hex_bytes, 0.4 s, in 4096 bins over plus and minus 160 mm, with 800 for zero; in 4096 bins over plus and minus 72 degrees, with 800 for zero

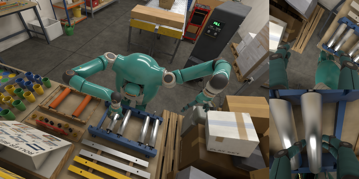R -39 845 478, -1 100 -1, -95 -1 31, 40, tips 0 -29 145, 12 28 147, -12 28 147. L 434 592 421, 0 100 0, -99 0 -15, 126, tips 0 75 145, 12 -74 147, -12 -74 147. Base. Camera 930, 9 73 67, 99 -12 0

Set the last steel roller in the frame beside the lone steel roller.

8027FC8748067F4800CD9800800800800800800800800800800800800800800800000800800800800800800800800800800800800
